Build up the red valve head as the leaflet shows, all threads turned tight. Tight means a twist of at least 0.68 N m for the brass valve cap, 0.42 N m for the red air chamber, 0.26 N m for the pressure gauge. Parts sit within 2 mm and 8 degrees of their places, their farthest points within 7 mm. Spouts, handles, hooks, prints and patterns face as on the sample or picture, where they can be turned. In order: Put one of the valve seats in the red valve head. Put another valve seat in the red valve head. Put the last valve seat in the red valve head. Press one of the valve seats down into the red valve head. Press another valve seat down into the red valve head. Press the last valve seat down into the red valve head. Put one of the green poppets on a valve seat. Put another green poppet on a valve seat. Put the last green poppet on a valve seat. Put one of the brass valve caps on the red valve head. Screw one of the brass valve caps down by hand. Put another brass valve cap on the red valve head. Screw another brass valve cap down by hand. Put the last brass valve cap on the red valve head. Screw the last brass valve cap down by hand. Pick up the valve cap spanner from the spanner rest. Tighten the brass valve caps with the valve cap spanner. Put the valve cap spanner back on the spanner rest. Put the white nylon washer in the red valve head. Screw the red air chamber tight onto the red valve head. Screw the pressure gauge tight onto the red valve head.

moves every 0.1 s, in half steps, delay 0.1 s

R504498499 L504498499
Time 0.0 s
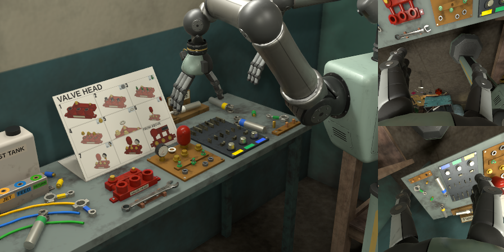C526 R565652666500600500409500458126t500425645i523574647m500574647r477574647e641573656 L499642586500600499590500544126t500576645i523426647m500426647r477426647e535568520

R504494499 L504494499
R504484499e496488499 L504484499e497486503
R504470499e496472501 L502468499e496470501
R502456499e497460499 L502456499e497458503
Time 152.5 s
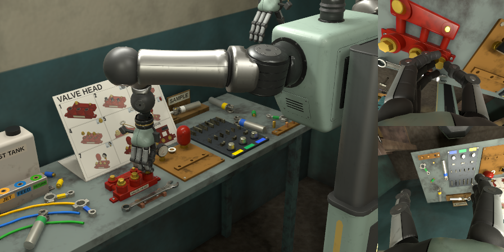C526 R566620689500600499423500436126t500425645i523574647m500574647r477574647e639540671 L455704595501600500565499576014t500514644i523491644m500482647r477492644e453596532

L502498496500566500500
hold
hold
hold
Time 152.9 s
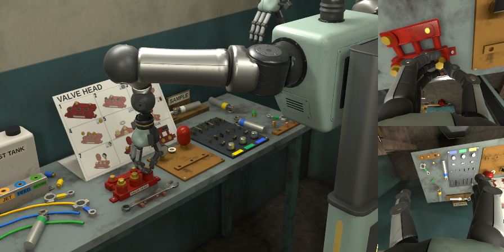C526 R566620689500600499423500436126t500425645i523574647m500574647r477574647e639540671 L455704595501600500589499546014t500514645i523491644m500482647r477492644e453595532

Lt500494498m500506499
Lt500499500m500501500
L500496496t500501500i500499500m500499500r500499500
hold
Lt500501499i500498500m500499499r500498500
Li500498500m500498500r500498500
Lt500504499i500495500m500495500r500495500
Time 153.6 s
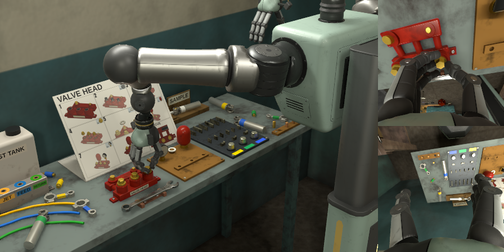C526 R566620689500600499423500436126t500425645i523574647m500574647r477574647e639540671 L455704594501600500589499546018t500517645i523489644m500480646r477490644e453595531

L502498500500484500500t500506499i500493501m500496500r500492501
L502498500500444500500t500506500i500493502m500498500r500492502
L502498500500410500500t500504500i500494502m500501500r500494502
L502500500500400500500t500501500m500502500r500496501
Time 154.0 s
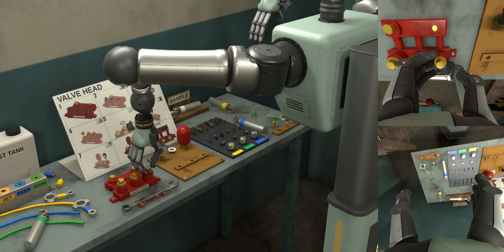C526 R566620689500600499423500436126t500425645i523574647m500574647r477574647e639540671 L455704594501600500566499575027t500522644i523482646m500477646r477482646e453597531

L502500500500398500500t500500501m500503500
L502498500500394500500m500502500
L502498500500394500500
L502498500500396500500e500508502
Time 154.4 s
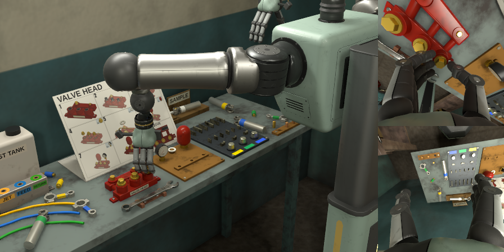C526 R566620689500600499423500436126t500425645i523574647m500574647r477574647e639540671 L455704595501600500484500599025t500522645i523481646m500480646r477480646e453600530

L500498500500398502500i500499500
L502498500500396502500
L502500498500394500500e498510500
L502498498502396500500
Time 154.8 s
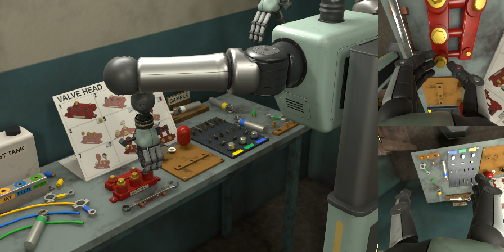C526 R566620689500600499423500436126t500425645i523574647m500574647r477574647e639540670 L455704595501600500419500559024t500522645i523480646m500480646r477480646e453602529

L502498498500396500500
L502498498500398500500e500504502
L502500498500396500500
L502500498500396500500
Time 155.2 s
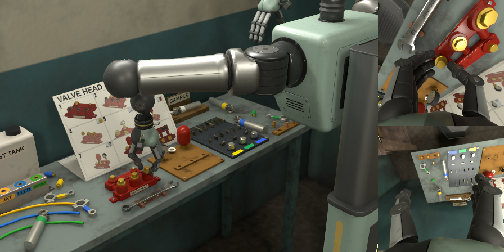C526 R566620689500600500423500436126t500425645i523574647m500574647r477574647e639539671 L455704594501600500400501496024t500522645i523480646m500480646r477480646e453603528

L502500498500396500500
L502498500500396500500
L504498498500398500500e500502500
L504498498500398500500
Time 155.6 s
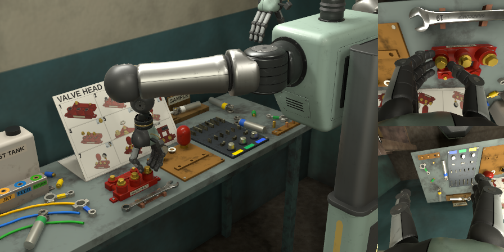C526 R566620689500600499423500436126t500425645i523574647m500574647r477574647e639540671 L455705594501600500431500427024t500522645i523480646m500480646r477480646e453605528

L504496500500394500500
L504498500500394500500
L502500500500396500500
L502500498500396500500e500504502
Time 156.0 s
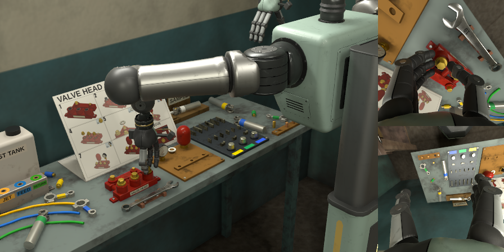C526 R566620689500600499423500436126t500425645i523574647m500574647r477574647e639540670 L455705594501600500513500401024t500522645i523480646m500480646r477480646e453608527

L504498500500398502500
L504498500500398502500
L504498500500394500500t500496499i500502500m500502500r500502500
L502498500502394500500t500494499i500505500m500505500r500504500
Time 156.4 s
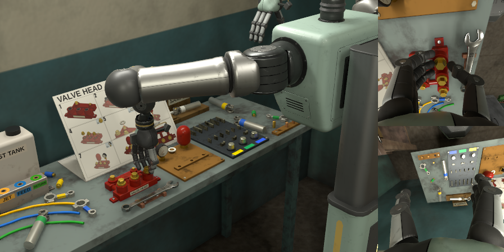C526 R566620689500600499423500436126t500425645i523574647m500574647r477574647e639540671 L455704594501600500579499439022t500521645i523480646m500481646r477481646e454609527

L504498498500412500500i500504500e500504502
L504498498500454500500t500495500i500504500m500499500r500504500
L502500498500484500500t500496500i500504500m500499499r500504500
L502500498t500496501i500504501m500499500r500504501
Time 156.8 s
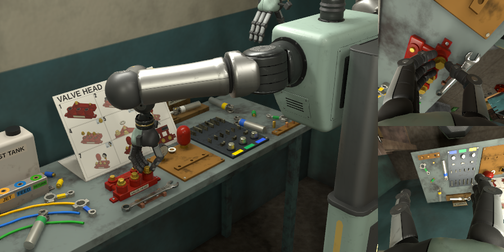C526 R566620689500600499423500436126t500425645i523574647m500574647r477574647e639539671 L455704594501600500594499465017t500516645i523485646m500481646r477485646e454610526

L502498500500518500500i500504500r500504500
L502498500500560500500t500497499i500500499m500502500r500500499
L500500498500594500500t500493496i500502498m500505498r500501498
L500500498500606500500t500489494i500504498m500507498r500503498e498490506
